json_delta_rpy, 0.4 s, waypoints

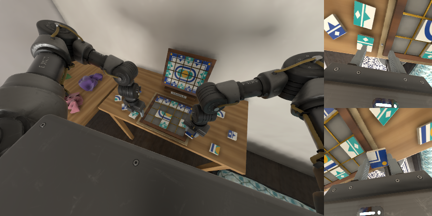R 363 -63 846, -1 -1 -100, -35 -94 1, 47. L 380 272 839, 0 0 -100, -15 -99 0, 58. Base. Camera 116 23 1416, 51 17 -84, 33 -95 0

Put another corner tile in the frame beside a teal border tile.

{"right": {"position": {"x": 3.2, "y": 54.6, "z": -13.7}, "rotation": {"roll": 0.5, "pitch": -0.2, "yaw": 14.3}, "grip": 0.37}, "left": {"position": {"x": 1.4, "y": 41.4, "z": -16.7}, "rotation": {"roll": 0.1, "pitch": -0.1, "yaw": -0.2}}}
